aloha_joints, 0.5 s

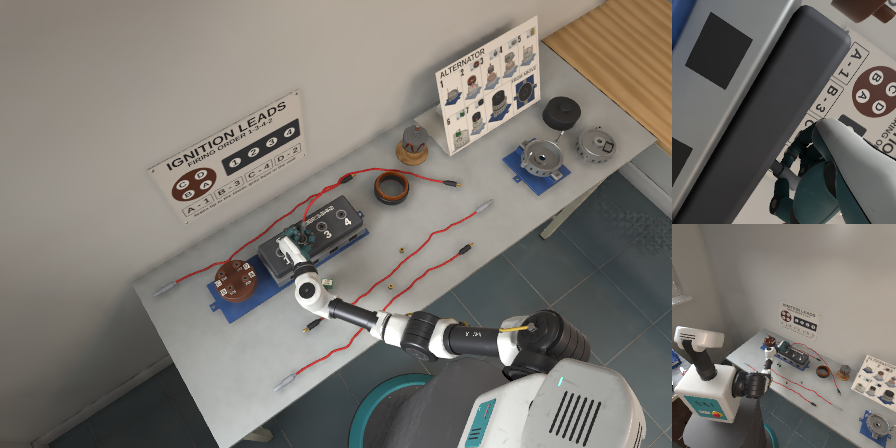R joints 31 -4 43 -99 -49 20, 636 -315 124, 12 -98 -14, 99 12 0, 3, tips 17 32 107, 19 56 111, 7 45 63, -10 43 56, -22 42 51. Torso joints 450. Base. Camera 275 155 1374, 20 -38 -90, -89 -46 -1
[0.548, -0.068, 0.756, -1.723, -0.849, 0.343, 0.04, 0.017, 0.032, 0.107, 0.019, 0.056, 0.111, 0.007, 0.045, 0.063, -0.010, 0.043, 0.056, -0.022, 0.042, 0.051, 0.450, 0.000, 0.000, 0.000]

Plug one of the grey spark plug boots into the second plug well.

[0.544, -0.093, 0.758, -1.741, -0.867, 0.342, 0.00, 0.018, 0.049, 0.098, 0.024, 0.030, 0.089, 0.007, 0.045, 0.063, -0.010, 0.044, 0.056, -0.021, 0.042, 0.051, 0.450, 0.000, 0.000, 0.000]
